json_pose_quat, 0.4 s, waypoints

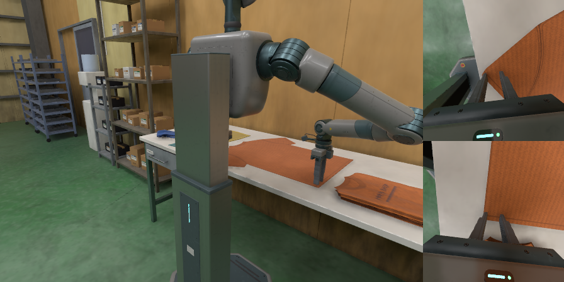R 400 -250 825, 0 -1 -100, 100 3 0, 35. L 261 256 826, 0 0 -100, 100 3 0, 35. Base. Camera -703 -687 1356, 65 70 -30, 73 -69 -1
{"right": {"position": [0.400, -0.250, 0.825], "rotation": [0.002, 0.698, 0.716, -0.002], "gripper": 0.035}, "left": {"position": [0.261, 0.256, 0.826], "rotation": [0.000, -0.698, -0.716, 0.001], "gripper": 0.035}, "base": [0.000, 0.000, 0.000]}

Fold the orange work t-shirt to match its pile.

{"right": {"position": [0.400, -0.250, 0.814]}, "left": {"position": [0.261, 0.256, 0.818], "rotation": [0.000, -0.699, -0.716, 0.001]}}
